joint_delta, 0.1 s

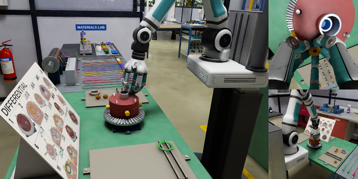R joints -17 16 127 8 26 77, 494 152 134, 16 11 -98, 41 -91 -4, 21, tips 0 -16 145, 16 -10 146, 16 13 146, -7 17 145, -15 -1 145. Torso joints 693. Base. Camera 565 1079 513, -8 -92 -37, -100 8 2

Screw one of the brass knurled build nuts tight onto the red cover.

R499501496493503515485t501525483i469525469m469474470r511464471l533499476 B500500500
